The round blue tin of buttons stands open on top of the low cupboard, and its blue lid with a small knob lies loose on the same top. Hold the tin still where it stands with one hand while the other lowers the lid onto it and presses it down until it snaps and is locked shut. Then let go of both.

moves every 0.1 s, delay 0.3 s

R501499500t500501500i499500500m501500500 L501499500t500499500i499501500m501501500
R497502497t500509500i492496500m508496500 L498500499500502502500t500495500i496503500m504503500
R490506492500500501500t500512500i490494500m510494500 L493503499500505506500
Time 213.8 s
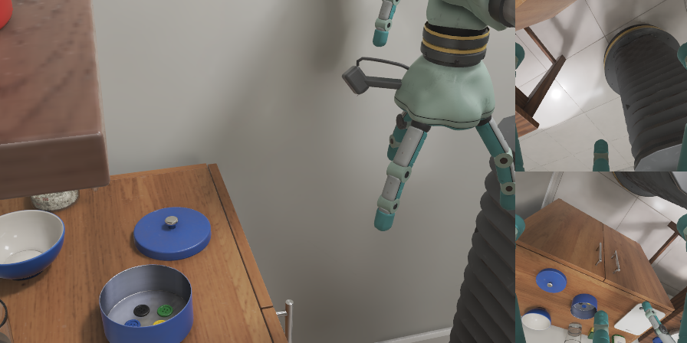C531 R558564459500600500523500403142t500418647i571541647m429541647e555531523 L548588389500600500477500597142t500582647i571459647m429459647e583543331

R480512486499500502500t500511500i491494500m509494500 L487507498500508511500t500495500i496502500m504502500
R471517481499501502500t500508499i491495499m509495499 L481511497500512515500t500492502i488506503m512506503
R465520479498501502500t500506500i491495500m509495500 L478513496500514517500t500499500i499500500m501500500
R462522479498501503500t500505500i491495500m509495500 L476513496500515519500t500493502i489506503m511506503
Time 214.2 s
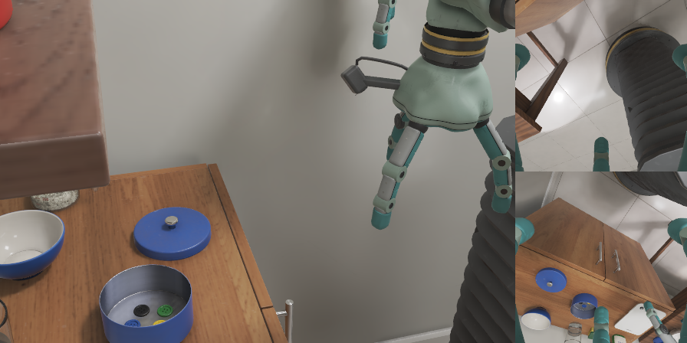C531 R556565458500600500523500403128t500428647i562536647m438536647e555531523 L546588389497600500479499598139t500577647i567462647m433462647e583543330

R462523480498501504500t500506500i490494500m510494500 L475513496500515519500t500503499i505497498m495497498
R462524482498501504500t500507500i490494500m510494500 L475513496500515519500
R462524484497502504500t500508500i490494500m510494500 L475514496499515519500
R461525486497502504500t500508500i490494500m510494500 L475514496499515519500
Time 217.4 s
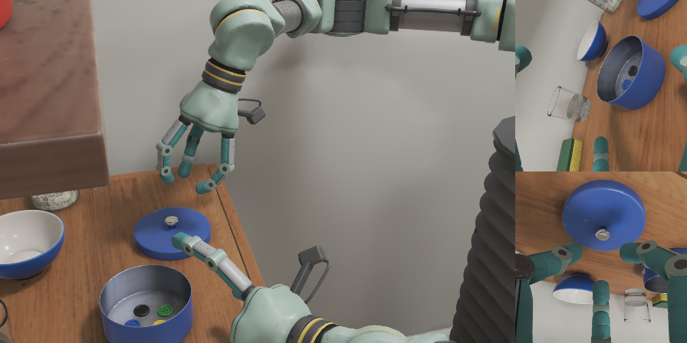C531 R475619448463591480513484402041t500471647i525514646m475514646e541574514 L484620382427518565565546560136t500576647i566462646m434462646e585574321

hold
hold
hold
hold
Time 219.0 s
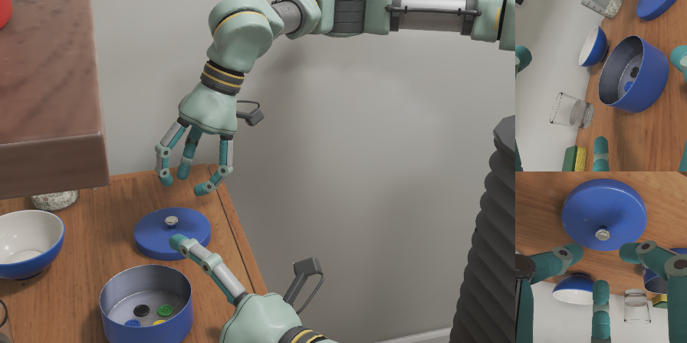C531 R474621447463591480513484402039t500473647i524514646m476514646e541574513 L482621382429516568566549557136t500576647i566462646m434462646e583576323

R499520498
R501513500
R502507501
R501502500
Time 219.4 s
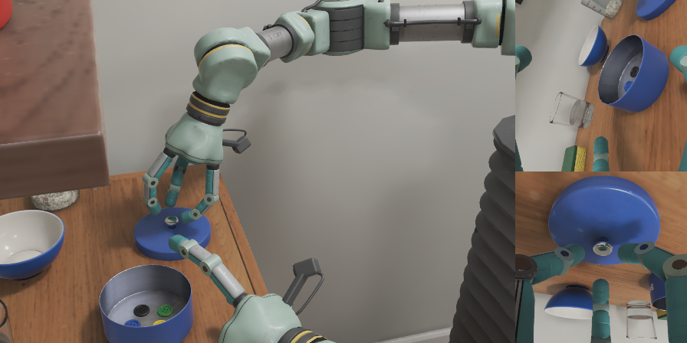C531 R469631444463591480513484402037t500473647i523513646m477513646e539580507 L482621382429516568566549557136t500576647i566462646m434462646e583576323

hold
hold
hold
R501501501i501501502
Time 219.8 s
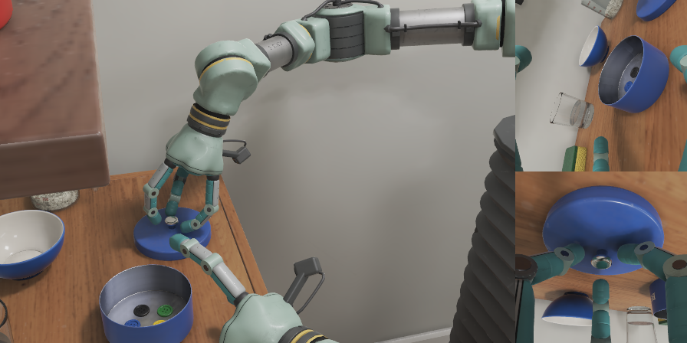C531 R469635444463591480513483402037t500473647i523513646m477513646e540583507 L482621382429516568566549557136t500576647i566462646m434462646e583576323

R501502501t500505500i498499502m503499501
Ri497499501m504498500
Rt500506500i496498501
Rt500506500i496497500m505497500
Rt500505500m504498500
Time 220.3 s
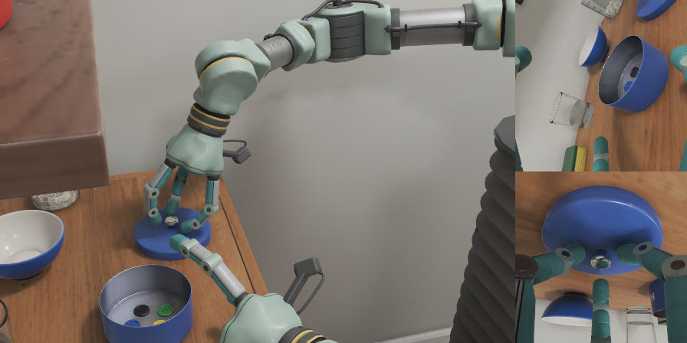C531 R470635444463591480513483402034t500476647i521513646m477513647e540583507 L482621382429516568566549557136t500576647i566462646m434462646e583576323

Rt500506500i497497500m504498500
Rt500500499i497497501m505497500
hold
Ri501499500m504497500
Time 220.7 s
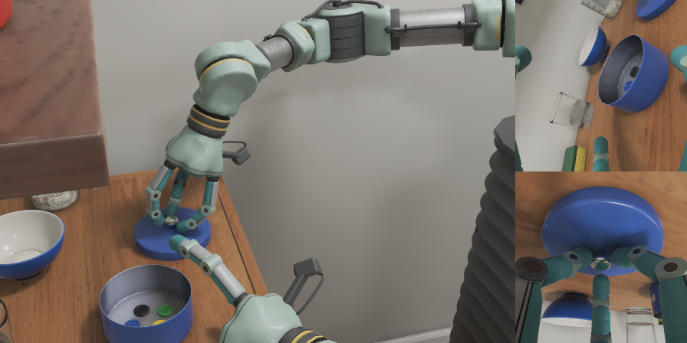C531 R469635444463591480513483402022t500482647i516511646m482510647e540583507 L482621382429516568566549557136t500576647i566462646m434462646e583576323

Rm505497500
Rm505497500
Rt500503499i495496498m505498497
Rt500509496i488492494m511494493
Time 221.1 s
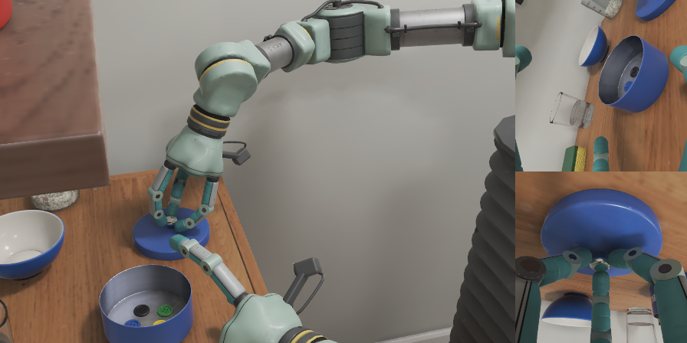C531 R469635444463591480513484402018t500481646i514509646m487507647e540583507 L482621382429516568566549557136t500576647i566462646m434462646e583576323

Rt500514493i481489489m516491488
Rt500512495i484491492m515492491
Rt500509496i487493493m511493493
Ri488493494
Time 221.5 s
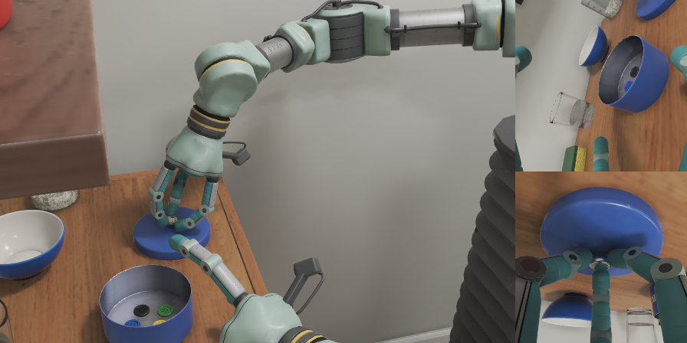C531 R469636444463591480513484402015t500482646i513508646m489506646e540583507 L482621382429516568566549557136t500576647i566462646m434462646e583576323

R501499500
hold
hold
R501487498
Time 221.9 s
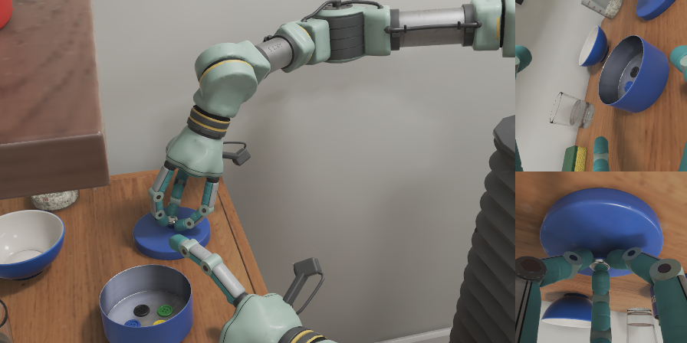C531 R469636444463591480513484402014t500482645i513508646m489506646e540583507 L482621382429516568566549557136t500576647i566462646m434462646e583576323

R501475495
R500458490499500501500
R501450483
R500454470t500511495i486492492m513493492
R500465456500500501500t500512495i484491491m515492491
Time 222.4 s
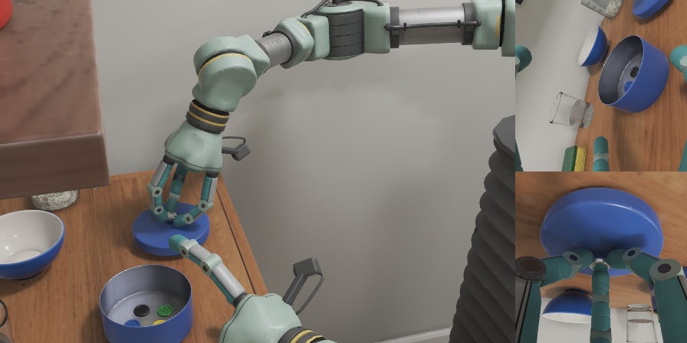C531 R469632443463591480513484402014t500482646i513508646m489506646e539582507 L482621382429516568566549557136t500576647i566462646m434462646e583576323

R499481444500500501500t500513493i482490489m517491489
R498491437500500502500
R498496435499500502500
R499498436t500513494
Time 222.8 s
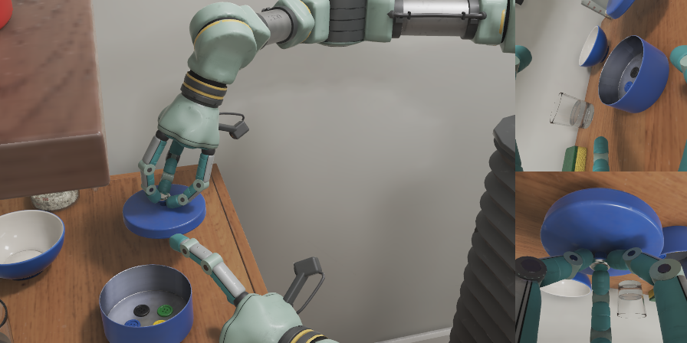C531 R468618433462590479513483402014t500483646i512508646m489506646e538573499 L482621382429516568566549557136t500576647i566462646m434462646e583576323

R499501440
R500505446499500501500 L502499501
R500508460 L502506501
R501509476 L502514502501499501500
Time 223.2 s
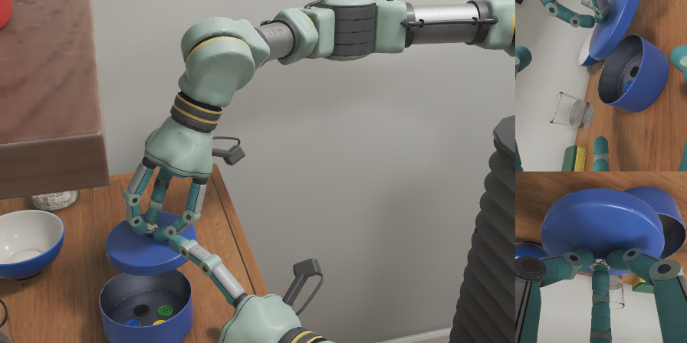C531 R467617411461590479513483402014t500483645i512508646m489506646e537571479 L482621382429516568566549557136t500576647i566462646m434462646e583576323

R501507490 L501514502
R502503498500500501500
Ri483489490
hold
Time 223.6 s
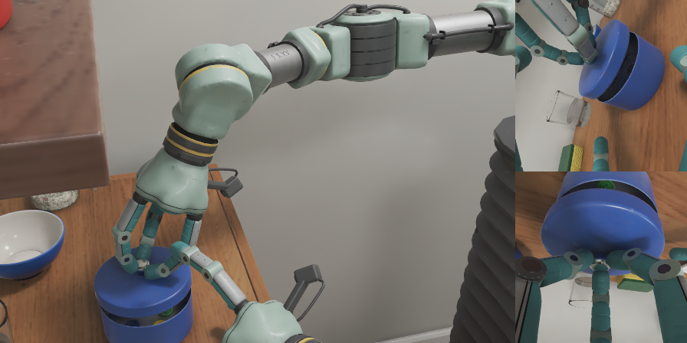C531 R466620397461589478513482402014t500483645i512508646m489506646e541571459 L482624382428515568565549558136t500576647i566462646m434462646e583577324

hold
hold
hold
hold
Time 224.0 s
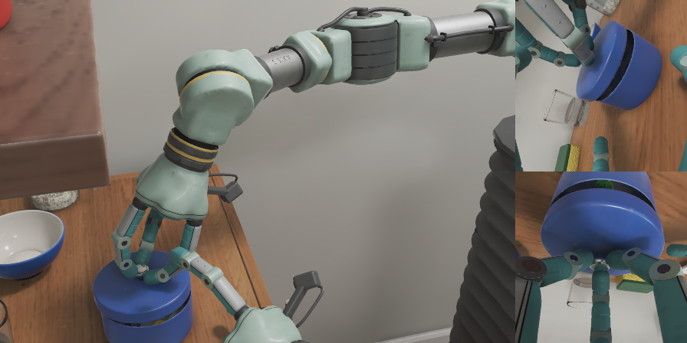C531 R466621397460589479513483402014t500483645i512508646m489506646e541572458 L482625382428515568565549558136t500576647i566462646m434462646e583580324

R503498504
hold
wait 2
R502498502
hold
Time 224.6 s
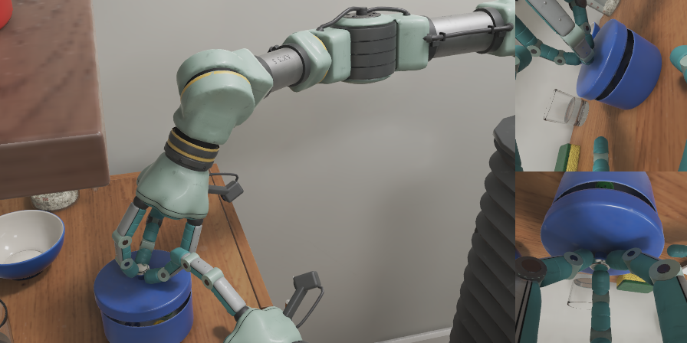C531 R466621397460589479513483402014t500483645i512508646m489506646e541572459 L482626382428515568565549558136t500576647i566462646m434462646e583580324

hold
L496502508
L489506514499500500500
L482511522499501499500
L477512525
L477511525
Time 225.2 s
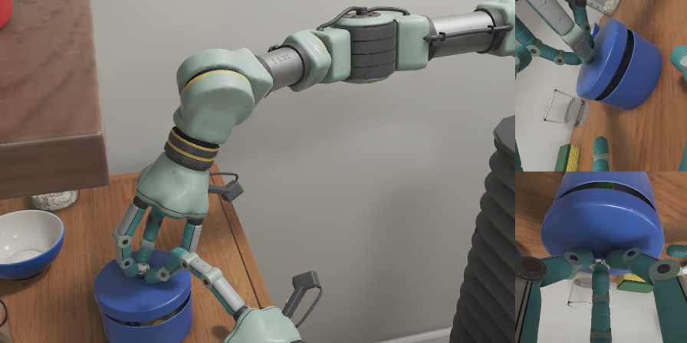C531 R466621397460589479513483402014t500483645i512508646m489506646e541572459 L481626383428515568565549558136t500576647i566462646m434462646e583580324

L479507523
L484503518
L490500513
L495499507
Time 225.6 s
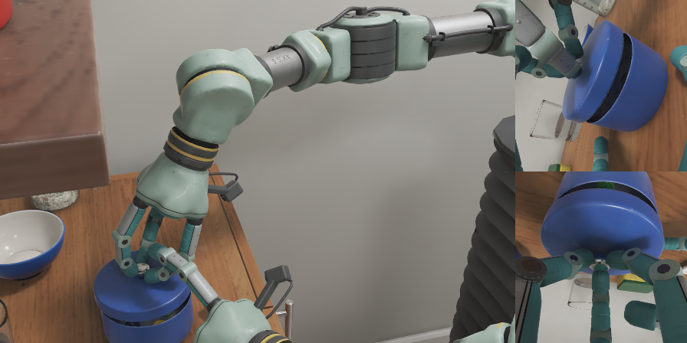C531 R466621397460589479513482402014t500483645i512508646m489506646e541572459 L474630391429516568566549557136t500576647i566462646m434462646e576584334

hold
Ri484488490m517491490 L501499502
Lt500495500i496502500m504502500
Lt500490500i493504500m507504500
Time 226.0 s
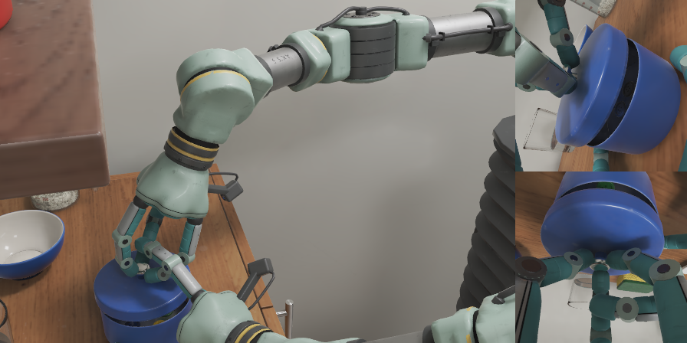C531 R466621397460589479513482402014t500483645i512508646m489506646e541572459 L470631394429516568566549557136t500576647i566462646m434462646e572586341

Lt500496501i495503502m506503502
Lt500497501i494504502m507505502
Lm506504503
Lt500496501i494503501m508505502
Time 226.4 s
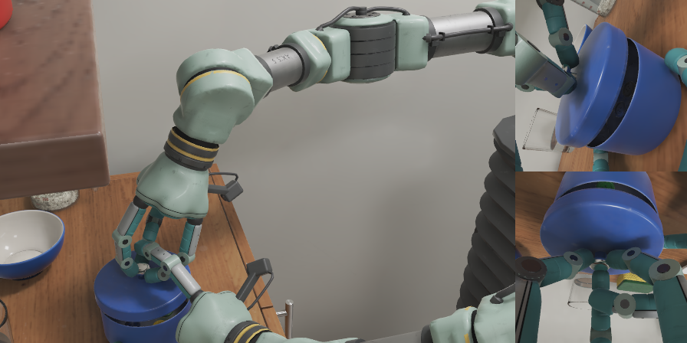C531 R466621397460589479513482402014t500483646i512508646m489506646e541572459 L470631394429516568566549557126t500569647i561465647m437463646e572586342

hold
Lt500495500i497502500
Lm507505501
Lt500494500i498501500
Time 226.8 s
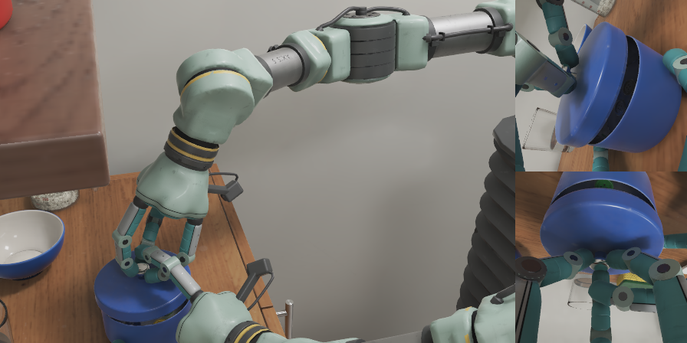C531 R466621397460589479513483402014t500483646i512508646m489506646e541572459 L470631394429516568566549557121t500570648i556468649m439464648e572586342

Li498501500m508506501
Lt500493501
hold
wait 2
L503497501
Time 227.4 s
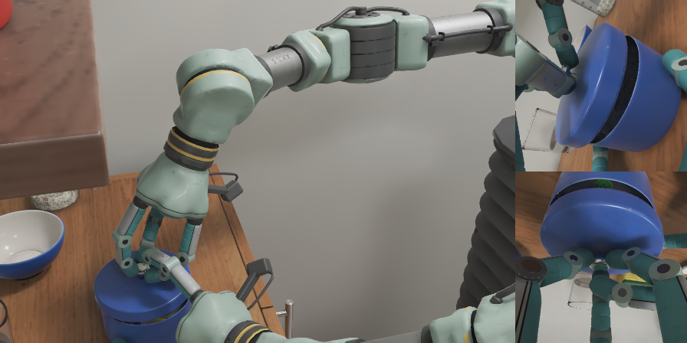C531 R466621397460589479513482402014t500483646i512508646m489506646e541572459 L470631395429516568566549557116t500569647i552470648m441464647e572586342

Lm506507501
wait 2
R504499503500500502500
R505501504499500503500
R505503505499500503500
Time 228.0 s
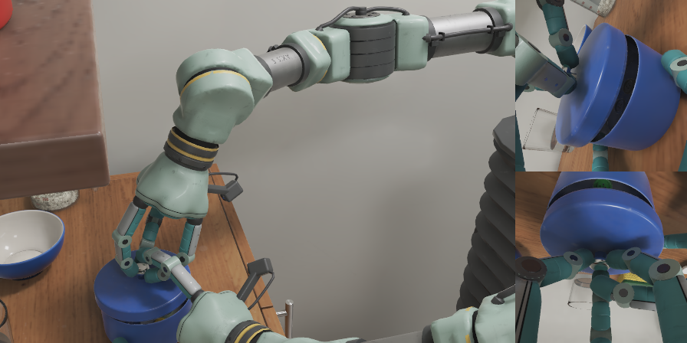C531 R466621397460589479513482402014t500483646i512508646m489506646e541572459 L470631395429516568566549557116t500568647i552470648m441465647e572586341

R503504504
R502504502
R502505501
R503506500
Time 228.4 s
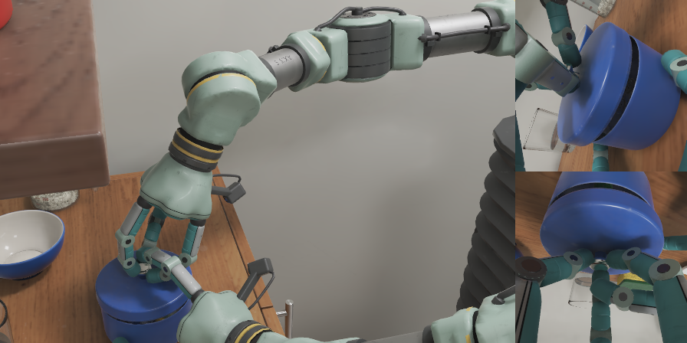C531 R467621398458588478514482403014t500483646i512508646m489506646e540573463 L470631395429516568566549557115t500568647i552470648m441465647e572586341

R503507501
R502509502t501514493i483489489m515491490
R501510502 Lt500492500i498502499m507507500
R501510501
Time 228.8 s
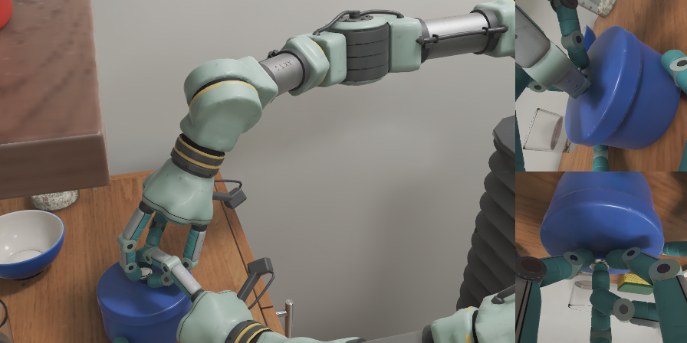C531 R467623398458588478514482403014t500483646i513508646m489506646e540575463 L470631395429516568566549557115t500568647i552470648m441465647e572586341

R501508500
R501509500
R501509499 L501498501
R501510499
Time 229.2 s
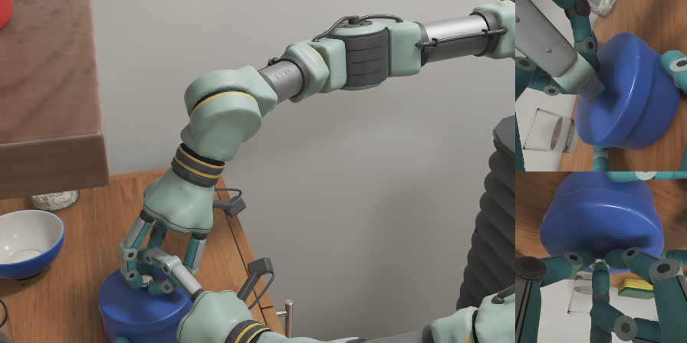C531 R466626398457588478514482403013t500483646i513507646m489506645e540577463 L470631395429516568566549557113t500567647i551471648m441465647e572586341

Rt501513494m515491491 Lt500496500i502498500m506506501
Ri483490490m517491489 Lt500497500i503498500m504505501
Lt500498500i504497500m504504501
Lt500499501i504498500m503503501
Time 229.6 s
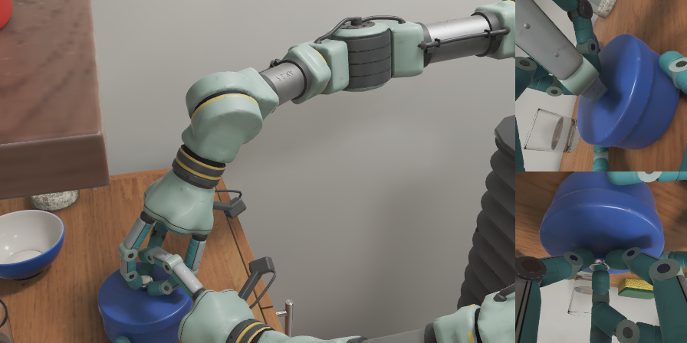C531 R466627398457587478514482403013t500483645i512507645m489506645e540577463 L470631395429516568566550557112t500566647i550472648m441466646e572586342

Lt500498501i502499500m504503501
R501507500 Lt500494501i496502500m509506502
R502503501
R502501501t500507497i491495495m509495495 Lt500497500i498501500m504503501
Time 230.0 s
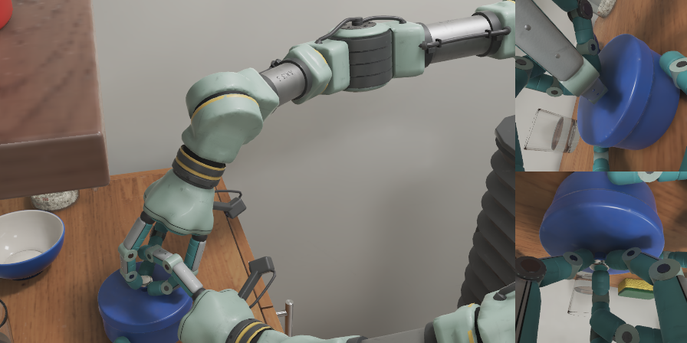C531 R466627398457587478514482403013t500483645i512508645m489506645e540577462 L470631395429516568566550557116t500567647i554469648m440465646e572586342

Rt500500499i499500500m501500500 Lt500501500i503499500m499500500
R502501501500500500500t500498500i501501500m499501500 Lt500502500i505497500m497499500
Rt500497500i502501500m498501500 Lt500503500i506497500m496499500
Rt500497500i504502500m497502500 Lt500504500i505497500m496498500
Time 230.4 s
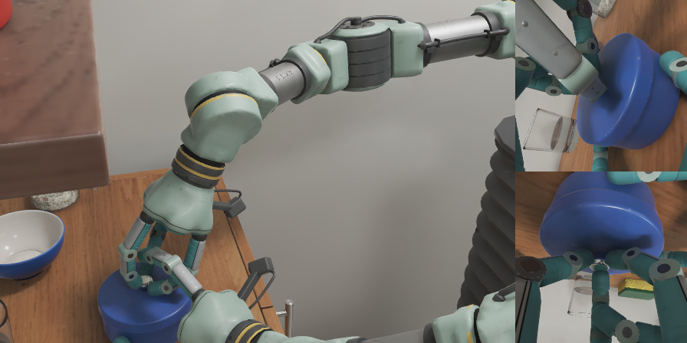C531 R466627398457588478514482403014t500482645i512508645m489506645e540577463 L470631395429516568566549557113t500567647i551471648m441465646e572586342

Rt500491501i510505501m490506500 L502499500t500509500i508495500m493497500
Rt500485502i515508502m487508501 Lt500507500i508495499m497498500
Rt500483502i517509502 Lt500504500
Rt500484503i517509503m494504501
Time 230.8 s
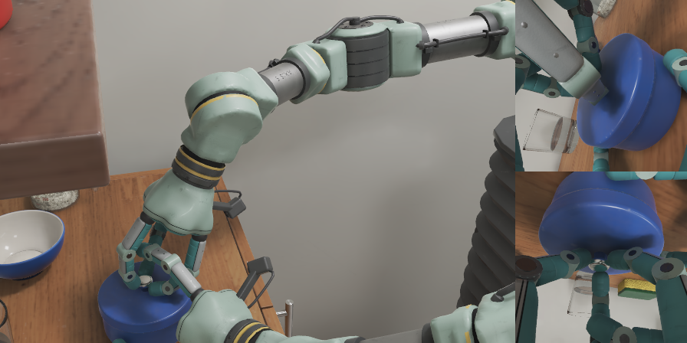C531 R466627398457588478514483403018t500481644i513508644m486507645e540577463 L470631395429516568566549557124t500571647i557467648m437463646e572586342

Rt500487502i515508502 Lt500499500
R502499502t500480501i522511502m492505500 L505498497i501499500
R502493502t500478500i525512501m491506500 L513496490
R502482501t500481500i525512501m492505500 L524492480
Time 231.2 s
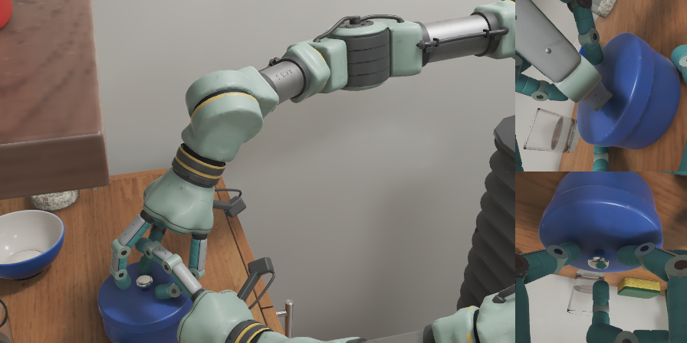C531 R466626398457587478514483403042t500468645i522514644m475514646e540577463 L470631395429516568566549557135t500577647i564463647m434462646e572586342

R503470500t500501500i523509501 L534487471
R508462501t500511501i509503501 L540480466
R516461504t500513500i492495501 L543475464e532474455
R525466508t500508500i486493501 L539473467
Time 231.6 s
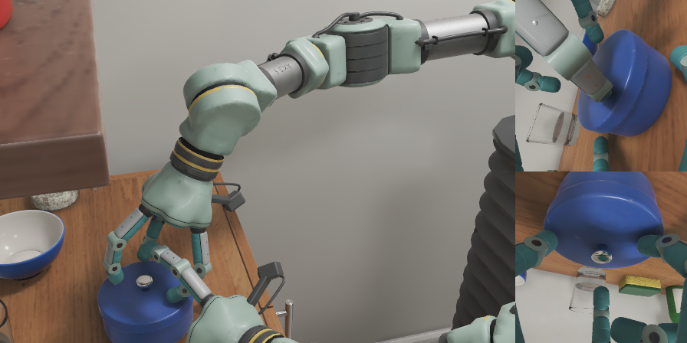C531 R466624399457588478514482403079t500446646i543525646m467520647e540575463 L474630391429516568566549557135t500576647i565462647m434462646e575585337

R529469510 L532477474
R525475509i493497500 L522483483
R516485506
R507493503i498499500
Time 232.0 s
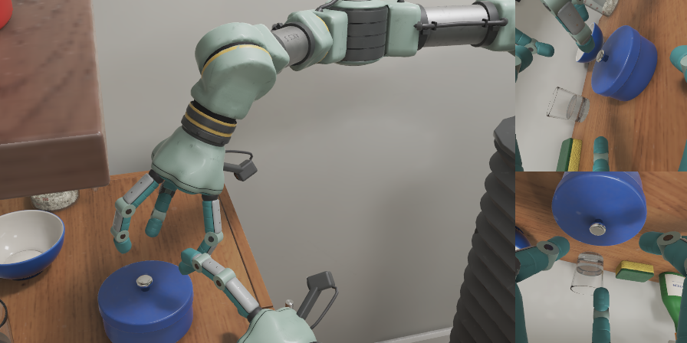C531 R471612399457588478514483403068t500459647i540522647m466520647e539569467 L487623378428516568565549558135t500576647i565462647m434462646e585577321

hold
hold
hold
hold
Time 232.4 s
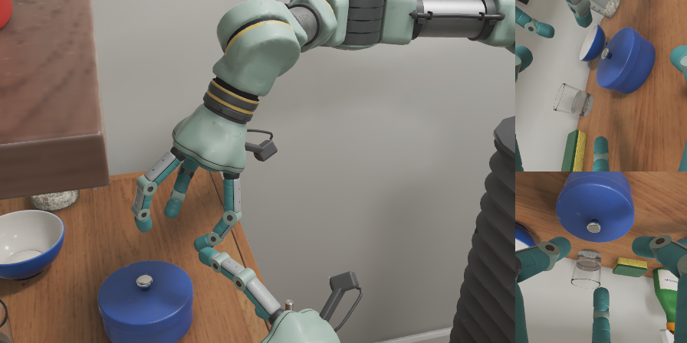C531 R476607401457588478514483403064t500460647i535520647m466520647e538565473 L491620375429516568566549557135t500576647i565462647m434462646e590573315

hold
L501498502
hold
hold
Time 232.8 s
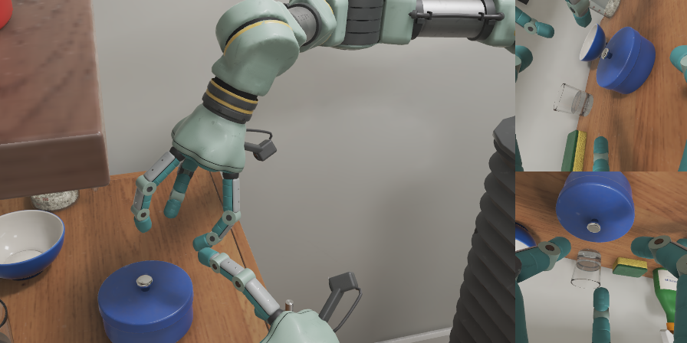C531 R476607401457588478514483403064t500460647i535520647m466520647e538565473 L491620375429516568566549557135t500576647i565462647m434462646e590573315

hold
hold
hold
hold
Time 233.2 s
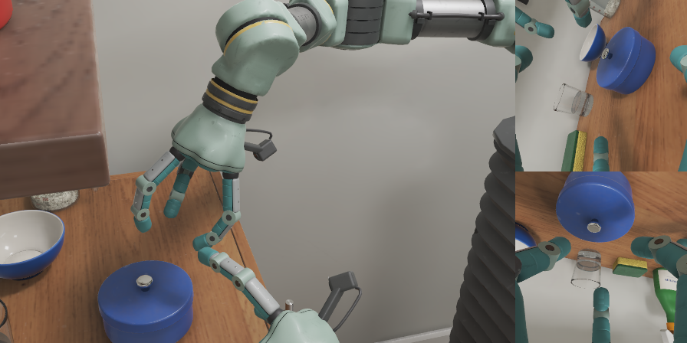C531 R476607401457588478514483403064t500460647i535520647m466520647e538565473 L491620375429516568566549557135t500576647i565462647m434462646e590573315

done
